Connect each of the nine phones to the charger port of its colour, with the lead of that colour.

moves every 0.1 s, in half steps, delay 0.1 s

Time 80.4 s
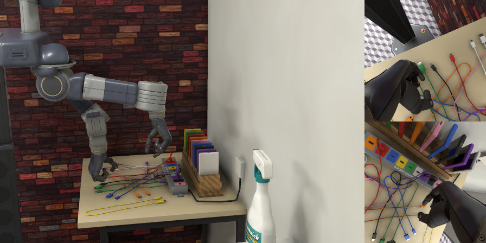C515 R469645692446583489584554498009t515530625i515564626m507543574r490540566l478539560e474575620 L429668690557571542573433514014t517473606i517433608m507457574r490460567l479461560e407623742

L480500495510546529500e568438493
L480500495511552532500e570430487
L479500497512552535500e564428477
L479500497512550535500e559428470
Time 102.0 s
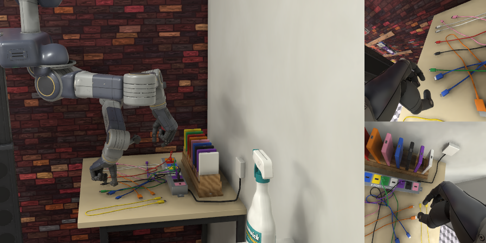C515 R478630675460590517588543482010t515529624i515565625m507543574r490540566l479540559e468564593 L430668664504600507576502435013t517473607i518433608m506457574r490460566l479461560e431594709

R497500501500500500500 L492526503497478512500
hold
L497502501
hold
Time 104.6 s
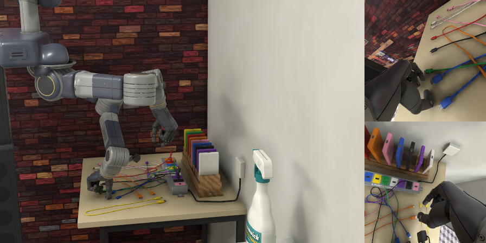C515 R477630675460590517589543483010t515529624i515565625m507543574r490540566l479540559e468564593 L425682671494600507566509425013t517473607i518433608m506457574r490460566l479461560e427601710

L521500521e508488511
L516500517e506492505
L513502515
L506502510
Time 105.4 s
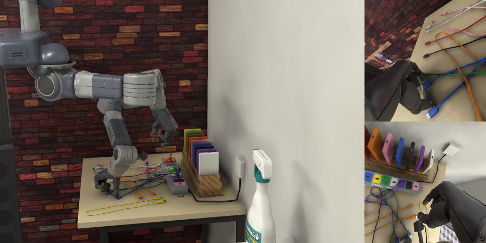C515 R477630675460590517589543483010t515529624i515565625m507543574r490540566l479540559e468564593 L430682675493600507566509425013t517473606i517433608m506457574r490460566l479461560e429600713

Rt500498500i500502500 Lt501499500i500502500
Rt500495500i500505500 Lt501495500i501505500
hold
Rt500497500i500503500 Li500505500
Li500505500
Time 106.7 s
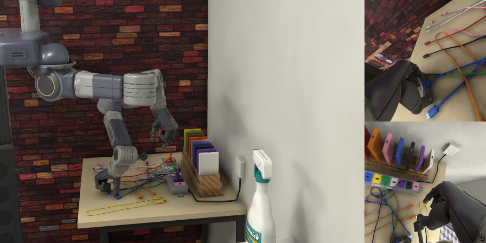C515 R477630675460590517589543483017t515524624i515569625m507543574r490540566l479540559e468564593 L430682676493600507566510425004t518467606i518440607m506457571r490460563l479461557e429600713

L497476501m500500497r500500497
L497466501i501508497m500500497r500500497l500500498
R497504512497500496500 L497472501
R497512525494498495500 Lm500500497r500499497l500499498
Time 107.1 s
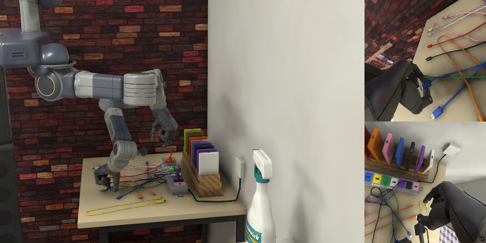C515 R478630675460590517589543482017t515524624i515569625m507543574r490540566l479540559e468564593 L430677676494600507566509425004t518467606i518440608m506457567r490460559l479461554e430598715

R496514549483498494500
R495512575474498494500 L499498502
R494504592467500495500e529482658 L506482505m500499498r499499499l500499499
R490498595465502499500 L517460510
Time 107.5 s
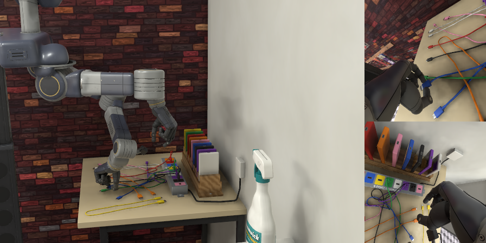C515 R477633687463593503590537478017t515524624i515569625m507543574r490540566l479540559e474564610 L430676676493600507566510425004t518467606i518440608m506457564r491459557l479460552e430598715

R485498577470502499500 L533450518493508486500e519460534
R482506551479502499500 L547452527485518471500m500499499r500498499l500499499
R487508527487502498500 L550458530480528459500
L547468531478534454500
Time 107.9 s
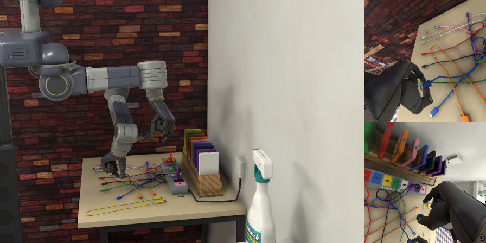C515 R475633701463592485590531469017t515524624i515569625m507543574r490540566l479540559e474562639 L439666680508600499559494420005t518467606i518440608m506455563r490458556l478459551e434590723

L544474532479538452500
R498498499 L544478534483540452500
L544478534489542453500e497456563
L543480536494542453500e495456553
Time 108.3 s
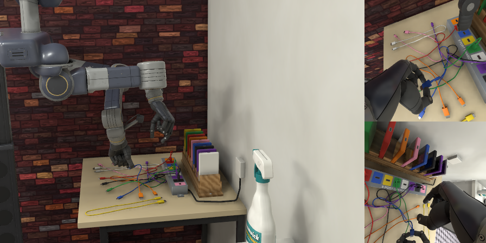C515 R475634701464592484590530469017t515524624i515569625m507543574r490540566l479540559e474563641 L451660686539589478526466410005t518467606i518440608m506455562r490457556l478458551e435582740

L543480536501538452500
L544480539507532448500
L544480539513524444500
L542480538519514442500
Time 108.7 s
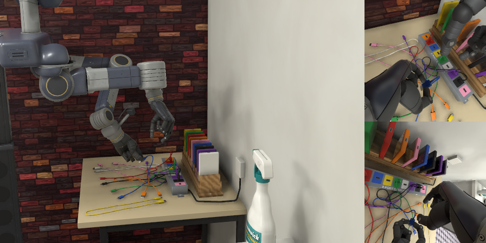C515 R475634702464592484590530469017t515524624i515569625m507543574r490540566l479540559e474563641 L462655694562571466488466407005t518467606i518440608m506455562r490457556l478458551e434574748

L538482536518500440500
L534484536515488441500
L524486529509484449500
L514490518503484461500
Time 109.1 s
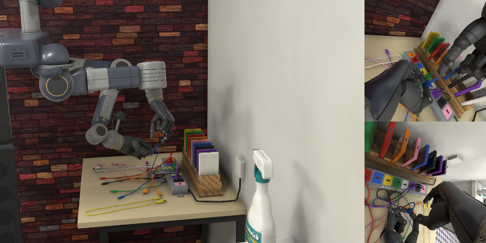C515 R475634702464592484590530469017t515524624i515569625m507543574r490540566l479540559e474563641 L471651703587543475479485403005t518467606i518440608m506455562r490457556l478458551e435577743

L505494509500490478500
L500498504500496491500
hold
L498500499
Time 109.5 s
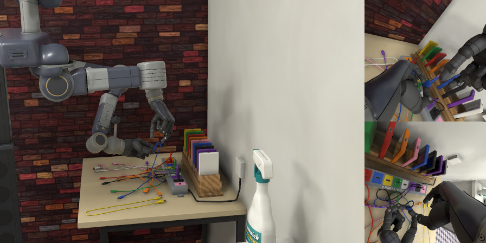C515 R475634701464592484590530469017t515524624i515569625m507543574r490540566l479540559e474563641 L473649705593530480483488402005t518467606i518440608m506455562r490457556l478458551e434583740

hold
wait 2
R499500497 L499500497
hold
hold
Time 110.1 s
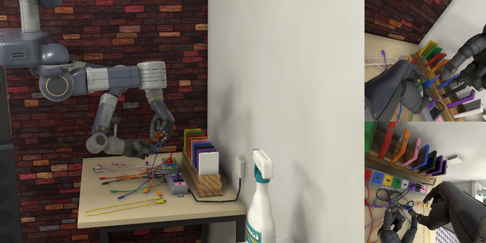C515 R475634701464592484590530469017t515524624i515569625m507543574r490540566l479540559e474563641 L473650705593530480483488402005t518467606i518440608m506455562r490457556l478458551e434583739

hold
R487518500492506494500t500505500i500495500
R476538504483512490500
R480546515486508491500t500505500
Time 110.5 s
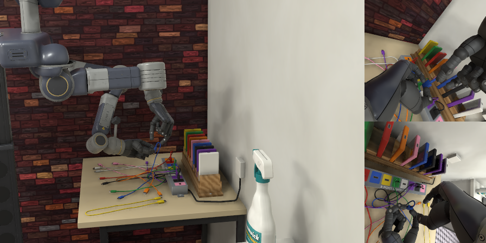C515 R474637701465592481590527465014t515526624i515567625m507543574r490540566l479540559e473564643 L473650704593530480483488402005t518467606i518440608m506455562r490457556l478458551e434583739

R492540521t500505500i500495500e487520540
R499526517i500495500
R500514509t500504500i500495500
Rt500504500i501495500
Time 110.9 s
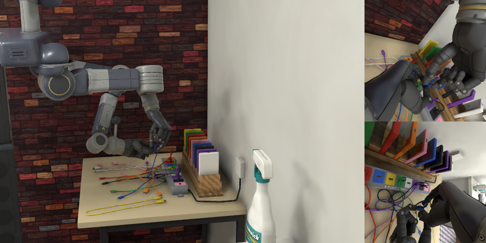C515 R472644705467592478590523462006t515531624i515562626m507543574r490540566l479540559e471568651 L473650705593530480483488402005t518467606i518440608m506455562r490457556l478458551e434583739

R497500501t500504500i501495500
Rt500504500i501495500
Rt500504500i500495500 Lt499493496
Rt500501500i500498500
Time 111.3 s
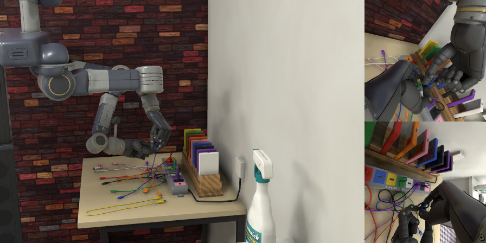C515 R472645705467592478590523462000t515536625i516557626m507543574r490540566l479540559e471569652 L473650705593530480483488402005t518467606i518440608m506455562r490457556l478458551e434583739

Rt501506498i501493498r500500499
Rt501511497i502488496m500500497r500500497l500500498 Lt500495497i501506497
Rt501514496i502486495 Lt500498499i500502499
Rm500500497r500500497l501500497 L496498500t500501500i500499500
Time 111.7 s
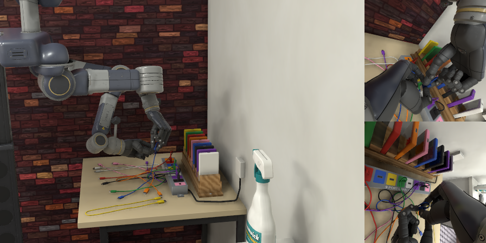C515 R472645705467592478590523462000t515537624i516555626m507544572r490540565l478540558e471569652 L473650705593530480483488402005t518467606i518440608m506455562r490457556l478458551e434583739

R498496499m500500497r500500497 L491498500t500503500i500498500
R500494500m500500497r500500497l501501498 L484498501t500504500i499497500
R502488501m500500497r500500497l500500498 L469498505t500505500i499496500
R504482502 L457496506498498499500t499511501i498488499m500501505r500502504l500502504
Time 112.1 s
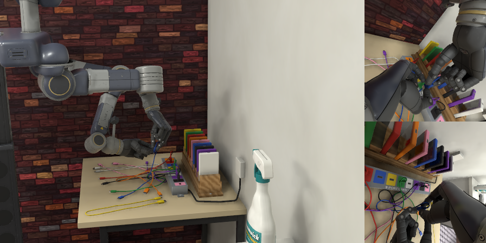C515 R473644705467592478590523462000t515537625i516555626m507544569r490540561l479540555e471568652 L470649705593530480483488402009t518470606i518437608m506455562r490457556l478458551e434583739

R504486500m500500497r500500497l500500498 L463494502489496495500t498515505i498481504m500502507r500501504l500501503
R504492500502498501500 L477494498479494488500t498518513i498477516m500501508r500502507l501502506
R508494502504494502500 L486494493466488479500t499518516i499483516m500500507l500501503
R509494504505492503500m500501497r500501498l500501498 L487494489454484471500t501512512m500500505r500500504l500500502
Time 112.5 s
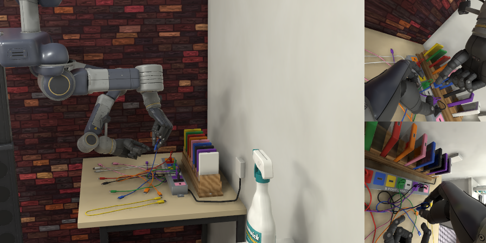C515 R474642706467592479590524463000t515537625i516555626m507544566r490540558l479540553e471567651 L464648705596522480485478404038t516488616i515414620m506456570r490459562l479460555e433586741

R511494505505492504500 L488492488449480467500i500497503r500500502l500500502
R510496507506492505500 L489492486449478467500t500502502i500499501r500500502
R509496509506492505500r499502499l500501499 L489494486448478469500t499501500
R509498509507492503500 L491494487450478470500t499501500r500500502l500500502e471552504
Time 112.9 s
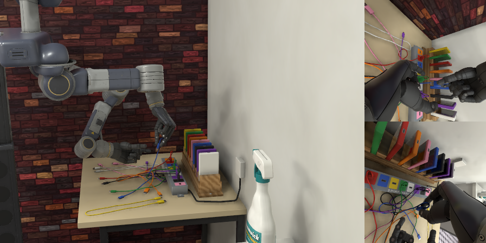C515 R476641707465592480591528470000t515537625i516555626m507545563r490541557l478541551e471567649 L462646703600493493491446416050t516497625i515408625m506457574r490459565l478461558e429596741

R509498509507494503500 L492494489449476471500t499500500e448576520
R508500511506494505500 L493496492449474471500l501500501e438582519
R509500513507494508500 L494496495451474472500e450562503
R507500512507496508500 L496496494451476472500e467540491
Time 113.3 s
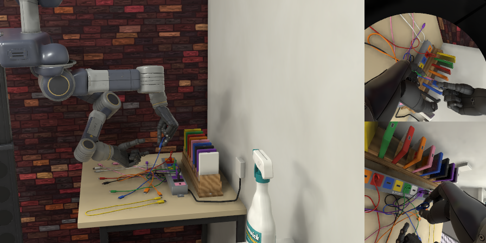C515 R479641710463591483591533476000t515537625i516555626m507545563r490542556l478542551e472567648 L460644702595474519490420440050t515498624i515409625m506457574r490459566l479461559e419611743

R507502512508498506500 L496496494451476472500
R507504512508498506500 L497498496449476471500
R508504515510498507500 L497498496449478471500
R507506519507498508500 L498498499450478470500
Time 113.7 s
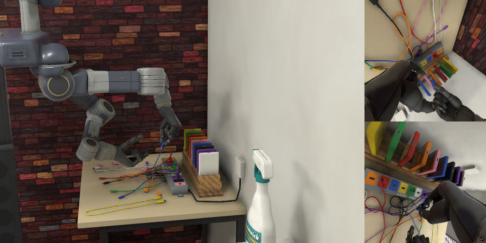C515 R481641713458590487590539480000t515537625i516555626m507545563r490542556l478542551e472569648 L460643703582468547480406471050t515497625i515409625m506457574r490459566l479461559e413619741

R507508519506498505500 L499498502450478470500
R505508518505498503500 L498498504451480468500
R505506518504498500500 L498498504449480467500e469524501
R504508520503498499500 L499500506450480465500e448538497
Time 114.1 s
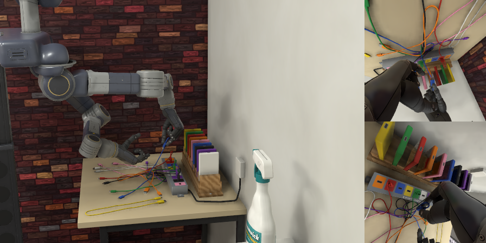C515 R482643717455589491588544483000t515537625i516555626m507545563r490542556l478542551e471571649 L459643704565473571460408502050t515497625i515409625m506457574r490459566l479461559e409623739

R502508519502496496500 L500500509453480464500e430546493
R501508516501494494500 L499500511454480462500e436538489
R500508513499494493500 L499500511454480462500e458522495
R500508513497494492500 L501500512456480461500
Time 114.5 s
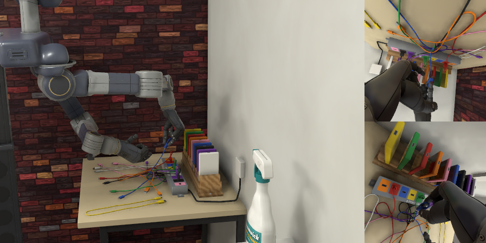C515 R483645721458590490590541487000t515537625i516555626m507545563r490542556l478542551e470572652 L459644707546487588435428524050t515497625i515409625m506457574r490459566l479461559e396631738

R500508513498494490500 L502502514457478460500
R500506513498494490500e491494523 L501502516458478458500
R499506511496494489500 L499504517458476458500
R499506511496494489500 L500504518460476459500
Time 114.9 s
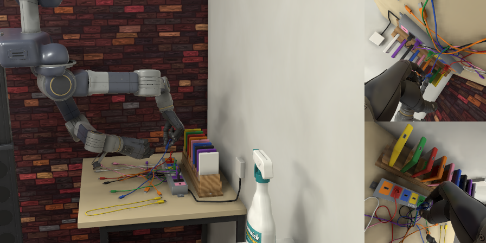C515 R484647724464592486593535490000t515537625i516555626m507545563r490542556l478542551e468572657 L459645711530506595413461530050t515497625i515409625m506457574r490459566l479461559e390634738

R498508508497494492500 L499504520461476457500
R498506508497494492500 L500504522461474457500
R498506508496494489500 L500506524463474458500
R498506508496494489500 L501508525463472456500
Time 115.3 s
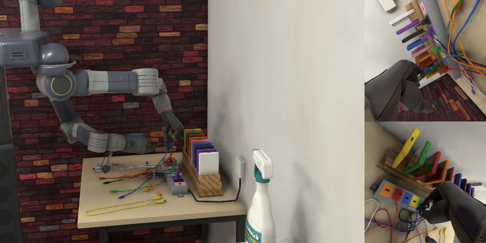C515 R484649726471594482596528494000t515537625i516555626m507545563r490542556l478542551e467572660 L459647715517528595402498518050t515497625i515409625m506457574r490459566l479461559e385636737

R498506508496494489500 L500508527463472456500
R499506506496494489500 L500508529463472458500
R499506506496492489500 L499510530463472458500
R499506506495492491500 L498510532463472456500e487504500
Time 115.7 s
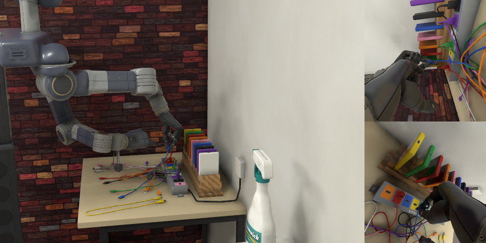C515 R485651728479595478598521498000t515537625i516555626m507545563r490542556l478542551e465572664 L459650721510549586405531493050t515497625i515409625m506457574r490459566l479461559e381637736

R498508508497494492500 L499512535463472456500
R499508506498494490500 L499514535463472458500
R499508506496494489500 L498514537463474456500
R497508505496494489500 L497514539464476454500
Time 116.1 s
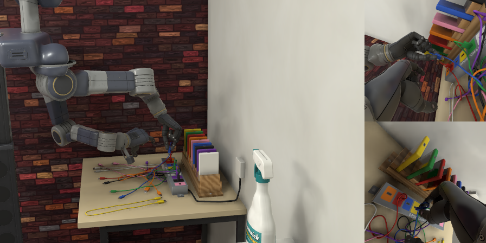C515 R485653729487596474599514502000t515537625i516555626m507545563r490542556l478542551e463573667 L459654729512568572424553462050t515497625i515409625m506457574r490459566l479461559e376638736

R498508504496494489500 L496516540464476454500
R498508504497494492500 L496516536467480458500
R501504503498496495500 L499510521480488473500
R500500500
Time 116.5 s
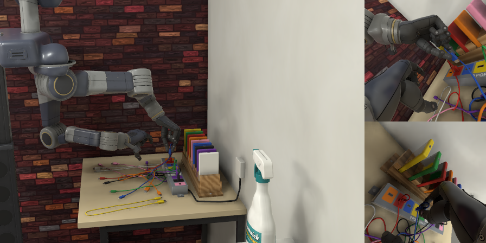C515 R486655731495596471600508506000t515537625i516555626m507545563r490542556l478542551e461574669 L459658736525579556451560437050t515497625i515409625m506457574r490459566l479461559e366640732

hold
hold
R500504500500498496500 L497508516488492479500
R501508503497494492500 L495516533474484457500
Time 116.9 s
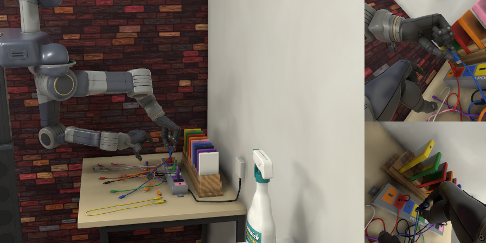C515 R486655731495596471600507507000t515537625i516555626m507545563r490542556l478542551e460575670 L459658736526579555452561436050t515497625i515409625m506457574r490459566l479461559e365640731

R500512504497494492500 L493518537470482448500
R503512504498496495500 L493516532474484448500
R504512502 L495514520480486457500
R504510500 L496508509486490469500
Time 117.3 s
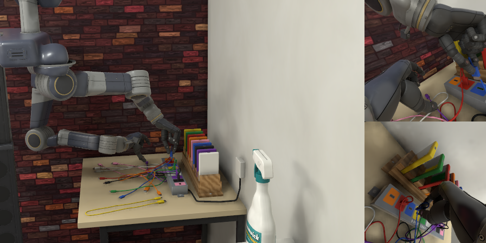C515 R487658732501595469599502510000t515537625i516555626m507545563r490542556l478542551e459576672 L459662744550575544486557419050t515497625i515409625m506457574r490459566l479461559e354640722

R503514499 L496502503493496481500
R499516497
R498510499
R498502499
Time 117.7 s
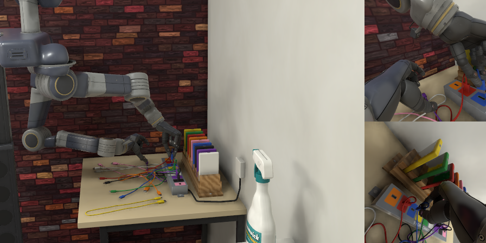C515 R487661732501595469599502510000t515537625i516555626m507545563r490542556l478542551e458579672 L459662745557570542494554416050t515497625i515409625m506457574r490459566l479461559e352639719

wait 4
R499498497
hold
hold
hold
R497508501498502495500e486502515
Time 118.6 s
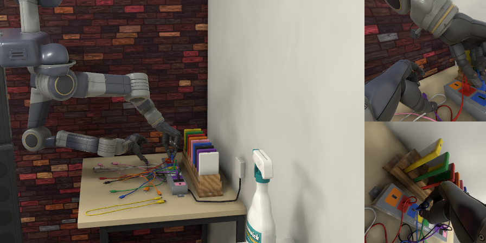C515 R487661732501595469599502510000t515537625i516555626m507545563r490542556l478542551e457579672 L459662745557571542494554416050t515497625i515409625m506457574r490459566l479461559e352639719

R495516502495502491500
R496512500497502492500 L498500499
hold
hold
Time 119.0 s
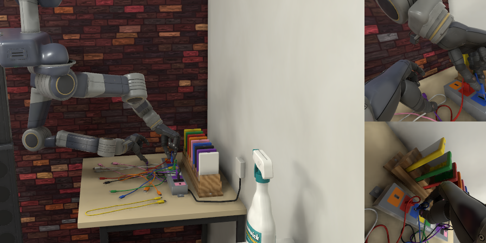C515 R487664732505594467600498509000t515537625i516555626m507545563r490542556l478542551e455580675 L459662745557571542494554416050t515497625i515409625m506457574r490459566l479461559e352639719

hold
R498502499
R498506499
R497504501
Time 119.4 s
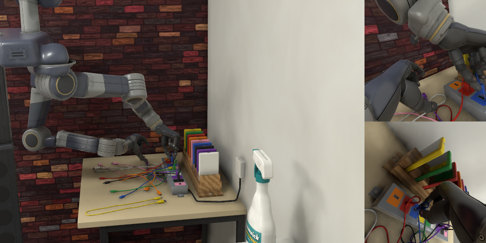C515 R487664732505594467600498509000t515537625i516555626m507545563r490542556l478542551e454580676 L459663745557571542494554416050t515497625i515409625m506457574r490459566l479461559e352639719

R497502501
R498500499503502499500
R499500497504500500500
R499500493513498500500
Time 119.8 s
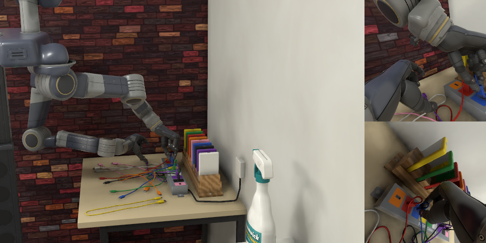C515 R487665733505595468600497508000t514537625i516555626m507545563r490542556l478542551e454581676 L459663745557571542494554416050t515497625i515409625m506457574r490459566l479461559e352639719

R499502488520496501500
R501502485524506500500
R498504486524518500500
R494506488520512496500
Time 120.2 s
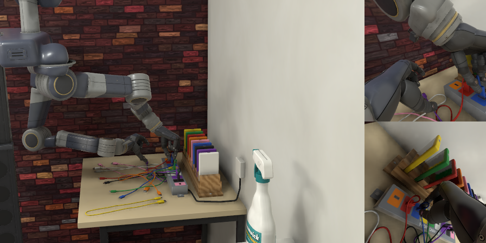C515 R487665731505598480600496507000t514537625i516555626m507545563r490542556l478542551e460579669 L459662745557571542494554416050t515497625i515409625m506457574r490459566l479461559e352639719

R495508493511500492500
R498508499497496501500
R503510504487498514500
R501510503492500507500e489502513
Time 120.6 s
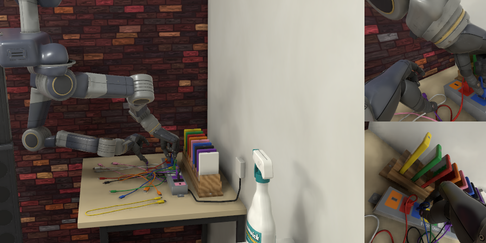C515 R487665731507599488600494503000t514537625i516555626m507545563r490542556l478542551e462579666 L459662745557571542494554416050t515497625i515409625m506457574r490459566l479461559e352639719

R495510496502500496500
R494508495504498495500
hold
hold
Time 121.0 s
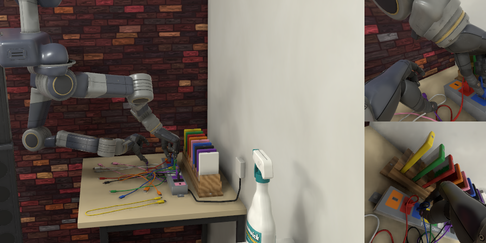C515 R487666731505599486600495504000t514538625i516555626m507545563r490542556l478542551e461579667 L459663745557571542494554416050t515497625i515409625m506457574r490459566l479461559e352639719

hold
R493512497503500495500t503515495i503483494r500501500
R492516494506500492500t504524490i505475489m500500501l501499501
R496518494506500505500t505529486i506470484
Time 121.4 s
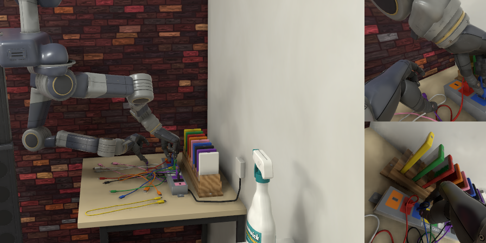C515 R487666731507599488600493504000t514538624i516555626m507545563r490542556l478542551e461579667 L459662745557571542494554416050t515497625i515409625m506457574r490459566l479461559e352639719

R503520495501500516500t505530486i506469484m499500500
R498524499491500505500m500500499l500501500
R490526502485500490500l500501499
R492526503487500498500
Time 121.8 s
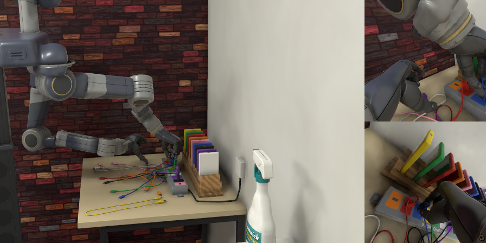C515 R488667731505599488600495503000t513539624i516554626m506545563r490543556l478541552e461580667 L459662744557570542494555416050t515497625i515409625m506457574r490459566l479461559e352639719

R498520499495500511500
R498522495505500507500
R495522491514498498500e512500484
R495522491508498497500
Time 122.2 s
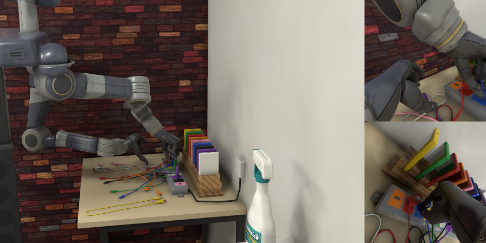C515 R487668731505599485600496503000t512539624i516555626m507545563r490543556l478542551e460582668 L459662745557570542494555416050t515497625i515409625m506457574r490459566l479461559e352639719

R495520496496500503500
R497514496
R497506496496500503500
R497498496
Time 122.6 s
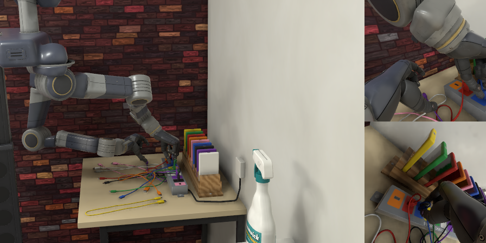C515 R487668731506599488600494503000t512539624i516555626m507545563r490543556l478542551e461580668 L459662745557570542494554416050t515497625i515409625m506457574r490459566l479461559e352639719

R497494496
R497494496
hold
hold
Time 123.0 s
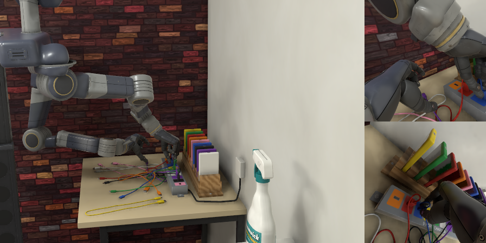C515 R487668731505599487600495503000t513539624i517555626m507545563r490543556l478542551e461580667 L460663745557571542494554416050t515497625i515409625m506457574r490459566l479461559e352639719

Rt505526488i505472486m500500501l500500501
Rt504512495i502486494m500499505r500499504l501498502
Rt502497499i499503498m499501507r500498508l501499505
R499490497t502491500i499509499m499499510r500498506l501498504
